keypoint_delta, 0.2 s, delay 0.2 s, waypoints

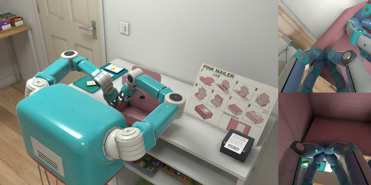R -72 888 1250, -29 88 37, -94 -19 -28, 5, tips 0 -9 122, 6 0 120, 0 9 120, -7 0 122. L -121 882 1186, 22 92 34, 48 -40 78, 3, tips 0 9 124, 9 0 123, 0 -8 123, -9 0 124. Base. Camera 968, 1 56 83, 100 -1 0

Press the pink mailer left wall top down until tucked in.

R504524501501503490510505494t500501499i499500500m500496500r502500499 L502514502497503495501499502t500499500i500500500m500500501r500500500 B501500500
